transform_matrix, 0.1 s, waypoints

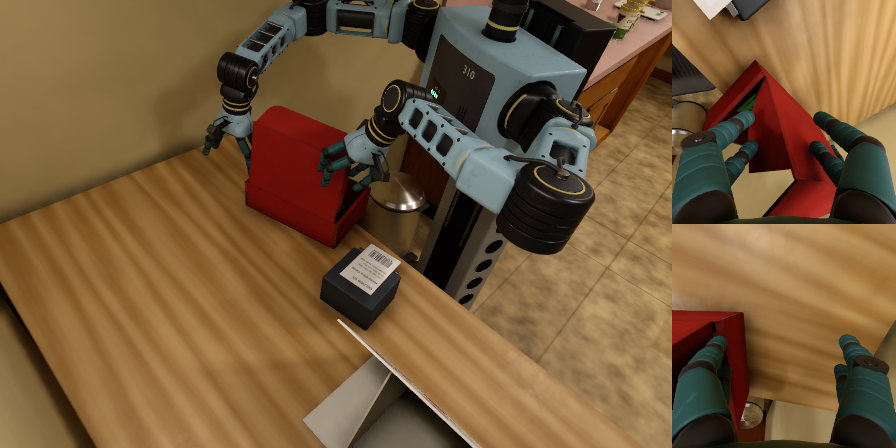R 550 -192 873, 9 0 -100, 66 -75 7, 112, tips 18 -67 131, 19 66 131, -19 67 131, -19 -69 130. L 378 49 972, 32 -29 -90, 94 -2 34, 61, tips 19 38 131, 19 -38 131, -19 -37 131, -19 38 131. Base. Camera 714 689 1541, -34 -63 -70, -92 37 11
right matrix: 0.748 0.657 0.094 0.550 0.660 -0.751 -0.005 -0.192 0.067 0.065 -0.996 0.873; gripper: 0.112; thumb: 0.018 -0.067 0.131; index: 0.019 0.066 0.131; middle: -0.019 0.067 0.131; ring: -0.019 -0.069 0.130
left matrix: 0.115 0.941 0.319 0.378 0.956 -0.018 -0.293 0.049 -0.270 0.339 -0.901 0.972; gripper: 0.061; thumb: 0.019 0.038 0.131; index: 0.019 -0.038 0.131; middle: -0.019 -0.037 0.131; ring: -0.019 0.038 0.131
base: 0.000 0.000 0.000

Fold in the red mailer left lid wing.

right matrix: 0.749 0.652 0.118 0.550 0.659 -0.752 -0.025 -0.191 0.073 0.097 -0.993 0.867; gripper: 0.111; thumb: 0.018 -0.068 0.130; middle: -0.019 0.066 0.131; ring: -0.019 -0.068 0.131
left matrix: 0.060 0.945 0.322 0.372 0.960 0.034 -0.278 0.042 -0.273 0.326 -0.905 0.972; gripper: 0.060; middle: -0.019 -0.035 0.130
